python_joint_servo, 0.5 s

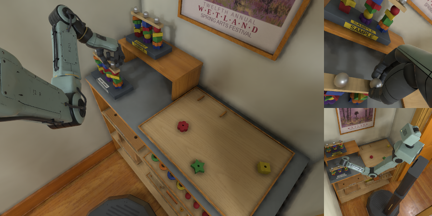R joints -34 24 95 -41 -109 67, 603 206 178, 1 -2 -100, 64 -77 2, 22, tips 20 35 150, 31 76 150, 8 76 150, -14 52 68. Torso joints 833. Base. Camera 55 -283 678, 59 25 -76, 39 -92 0
arm.servo_j([-0.599, 0.419, 1.665, -0.711, -1.910, 1.167])
arm.gripper.move(0.022)
arm.move_thumb(0.020, 0.035, 0.150)
arm.move_index(0.031, 0.076, 0.150)
arm.move_middle(0.008, 0.076, 0.150)
arm.move_ring(-0.014, 0.052, 0.068)
torso.move(0.833)
base.move(0.000, 0.000, 0.000)

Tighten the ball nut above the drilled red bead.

arm.servo_j([-0.469, 0.251, 1.921, -0.347, -1.584, 0.466])
arm.gripper.move(0.029)
arm.move_thumb(0.020, 0.032, 0.149)
arm.move_index(0.031, 0.080, 0.150)
arm.move_middle(0.008, 0.079, 0.150)
arm.move_ring(-0.014, 0.051, 0.070)
